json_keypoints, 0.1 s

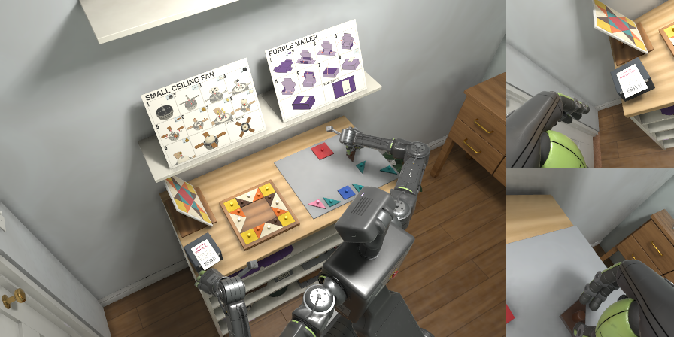R 438 -564 875, -1 0 -100, 10 -100 0, 22, tips 15 28 125, 24 65 125, 6 65 125, -10 40 66, -21 39 59. L 309 398 1124, -1 -1 -100, -100 0 1, 96, tips 15 12 123, 21 -106 124, 4 -106 125, -13 -107 122, -28 -104 102. Base. Camera -173 638 2400, 46 -41 -79, -72 -70 -5
{"right": {"points": [438.9, -564.6, 994.7, 436.3, -543.4, 874.8, 440.3, -585.3, 874.7], "thumb": [15.1, 28.1, 124.8], "index": [24.0, 65.0, 125.3], "middle": [5.9, 65.2, 125.3], "ring": [-9.5, 39.8, 65.6], "little": [-21.5, 39.3, 59.4]}, "left": {"points": [309.6, 398.6, 1244.4, 250.7, 397.7, 1124.8, 366.7, 397.8, 1124.0], "thumb": [15.0, 12.0, 123.1], "index": [21.1, -105.7, 124.2], "middle": [4.0, -106.2, 125.3], "ring": [-12.5, -106.9, 121.5], "little": [-28.1, -104.4, 102.2]}, "base": [0.0, 0.0, 0.000]}

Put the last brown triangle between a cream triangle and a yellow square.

{"right": {"points": [437.9, -567.4, 991.3, 435.4, -546.8, 871.3, 439.3, -588.6, 871.4], "thumb": [15.2, 28.1, 124.8], "index": [24.0, 66.0, 125.3], "middle": [5.9, 65.1, 125.3], "ring": [-9.5, 39.8, 65.7], "little": [-21.4, 39.4, 59.5]}, "left": {"points": [309.8, 398.9, 1244.2, 251.0, 398.0, 1124.6, 367.0, 398.1, 1123.8]}, "base": [0.0, -0.1, 0.000]}
